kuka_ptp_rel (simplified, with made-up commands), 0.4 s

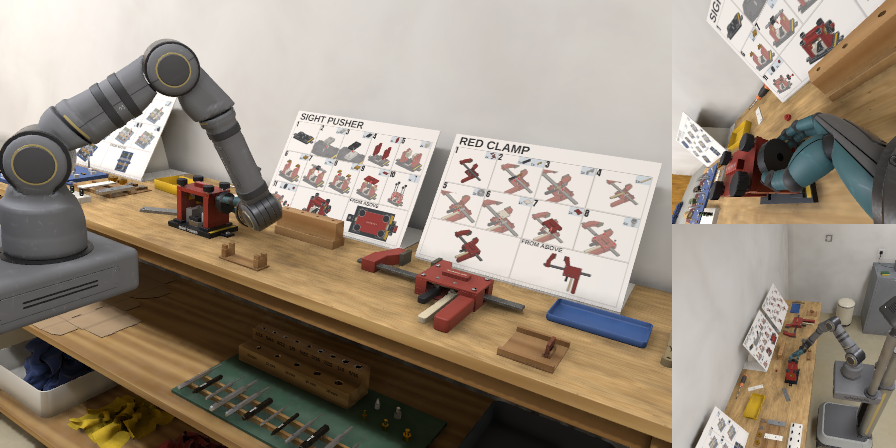R joints 37 45 4 108 79 73 -36, 475 -23 78, 0 100 1, 87 1 -50, 40, tips 13 13 104, 20 65 106, 5 65 105. Torso joints 559. Base. Camera -444 -924 422, 80 53 -28, 57 -82 7

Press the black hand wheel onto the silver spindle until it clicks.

PTP_REL {A1 0.48, A2 0.43, A3 -0.41, A4 -1.02, A5 -0.72, A6 0.72, A7 0.52}
GRIP(25.0)
